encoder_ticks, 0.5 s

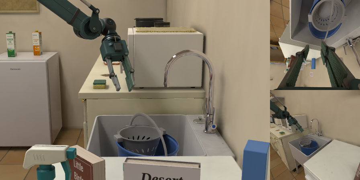R joints -27 43 126 -40 95 96, 937 248 177, 21 -61 -77, 94 33 0, 50. Torso joints 176. Camera 837 -1283 518, 9 97 -23, 100 -10 0
1739,2538,3482,1596,3132,3140,50,176

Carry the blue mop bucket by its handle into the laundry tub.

done
